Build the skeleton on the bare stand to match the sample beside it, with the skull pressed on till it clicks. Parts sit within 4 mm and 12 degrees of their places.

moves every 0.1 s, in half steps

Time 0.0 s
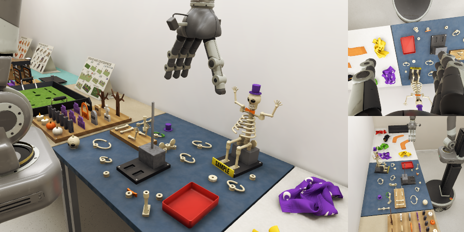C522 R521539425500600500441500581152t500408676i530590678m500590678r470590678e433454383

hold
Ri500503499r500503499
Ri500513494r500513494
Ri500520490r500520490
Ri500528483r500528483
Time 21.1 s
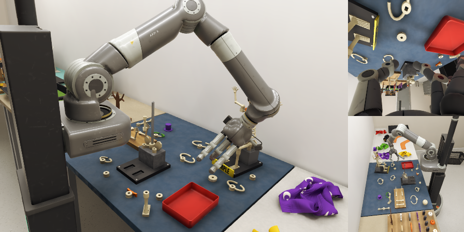C522 R555625474453585523450496414036t500469676i530624657m500529678r470623659e515499482

R619518489499506497500
R618522495501506498500
R608530506501504498500
R599536515499504497500
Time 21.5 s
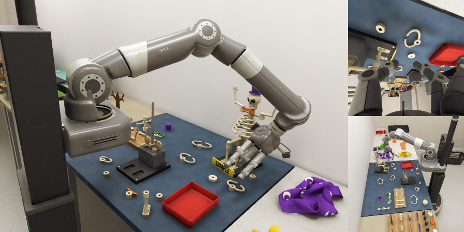C522 R577629473453585524447495415036t500469676i530624657m500529678r470623659e528517474

R586542526
R570548538
R551546541
R531538535
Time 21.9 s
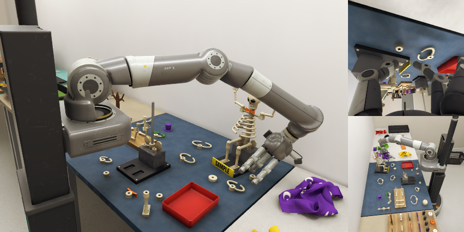C522 R593639479454585524447494416036t500469676i530624657m500529678r470623659e535539468

R516524525
hold
hold
hold
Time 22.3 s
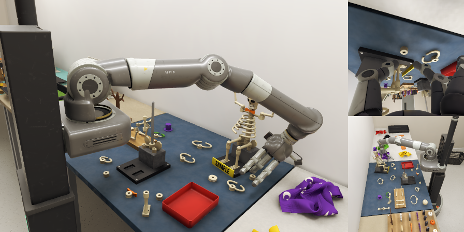C522 R595642482455586524446495416036t500469676i530624657m500529678r470623659e536544467

hold
R500508504
R500514509
R501524507
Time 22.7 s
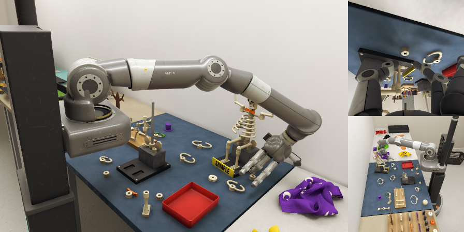C522 R595644483455586524446496416036t500469676i530624657m500529678r470623659e536545467

R503530504
R501532498
R501532498
R500524500
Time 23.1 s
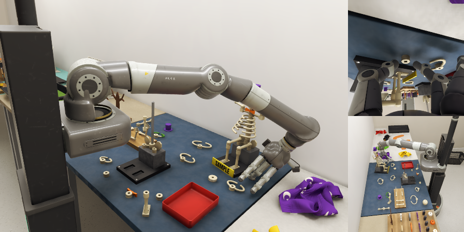C522 R596651483455586524446495416036t500469676i530624657m500529678r470623659e537551466

R499516502
R499508502
hold
hold
Rt500508500m500492500r500502498
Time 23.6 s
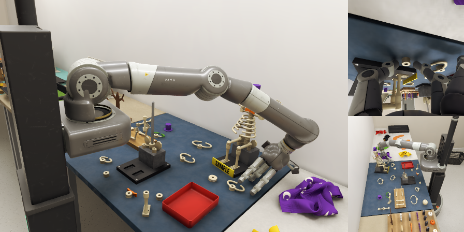C522 R596653484455586525446496416036t500469676i530624657m500529678r470623659e537553465

Rt500511500m500488500
Rt500511500m500489500
Rt500504499i500499501m500495498r500502498
Rt500508497i500495504m500487495r500499501
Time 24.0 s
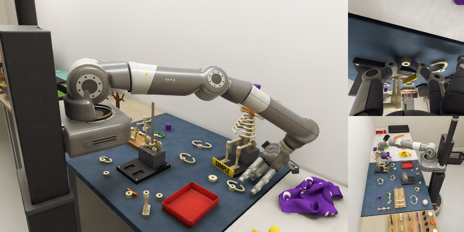C522 R596653484455586525446496416020t500477676i530624657m500520679r470622659e537553465

Rt500513495i500493506m500479491r500495504
R495490493t500514495i500492506m500478491r500492506
R488470480500498500500t500512495i500492506m500481492r500491507
R479442468502486501500t500511496i500492506m500484494r500492506
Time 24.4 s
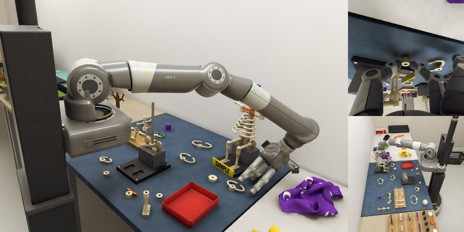C522 R594650482455586525447496416018t500478675i530616664m500519677r470614665e536548467

R469420456500468500500t500512495i500492505m500482492r500492505
R463412455500452500500t500514495i500492505m500479491
R456412463499444502500i500492505r500495503
R450418471496442503500i500492505r500493504
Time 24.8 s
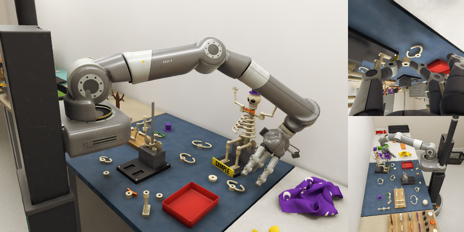C522 R586632472450586510476497403018t500478675i530606670m500519677r470606671e532528471

R443422479497440501500i500492504r500493504
R436428488499440502500i500491504r500495502
R428434498498440504500r500497501
R423442508496438503500i500496502r500497501
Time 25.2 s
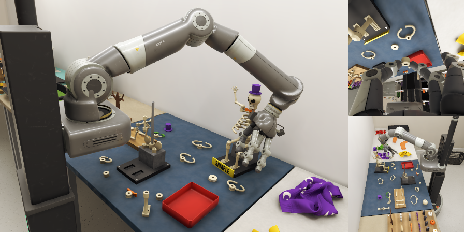C522 R572616469451586488520497402018t500478675i530596675m500519677r470599674e520507481

R416450521497438501500r500495502e413418553
R411456530497440501500
R411462534497442501500
R415464536497440501500
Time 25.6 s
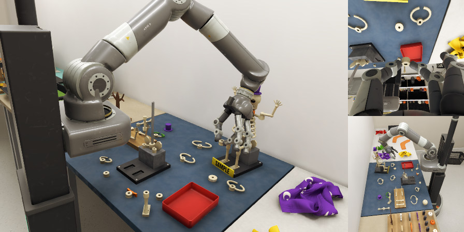C522 R553607474463587467561496421018t500478675i530595676m500519677r470595676e500488490

R414462538497440501500
R414460538497442501500
R415458536499442502500
R415458536499440502500
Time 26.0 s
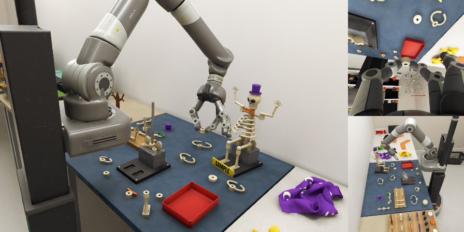C522 R537599481479586454587495451018t500478675i530594676m500519677r470594676e477473489

R416456534497440501500
R416454534497442501500
R418452533497444501500
R419452532497442501500
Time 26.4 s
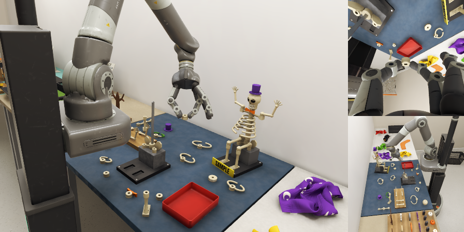C522 R519589489502586449600495495018t500478675i530594676m500519677r470594676e458461478

R419452532499442502500
R417450532499444502500
R414446533500444500500
R414452533498452499500
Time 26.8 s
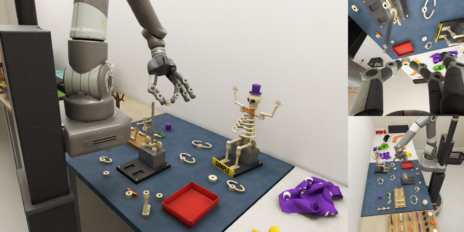C522 R499576497527586457589494545018t500478675i530594676m500519677r470594676e448454458

R418462533497464501500
R440486527498478504500
R470518513499492502500
R492528502
